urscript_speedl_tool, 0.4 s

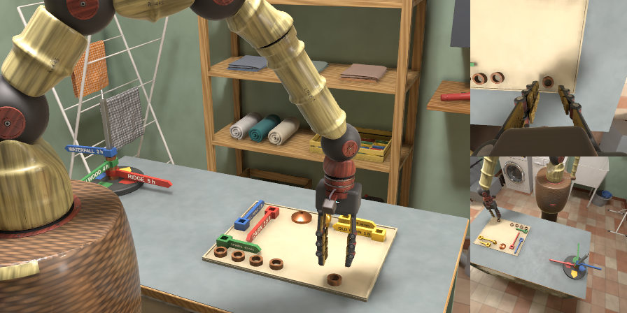R 202 715 1085, 0 100 0, 93 0 -36, 45. Base. Camera 1619, -2 39 92, 100 4 0

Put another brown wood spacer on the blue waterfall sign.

speedl(in_tool([0.002, -0.006, 0.002, 0.00, 0.00, 0.00]), a=5)
rq_move(169)
set_base([0.000, 0.000, 0.000])
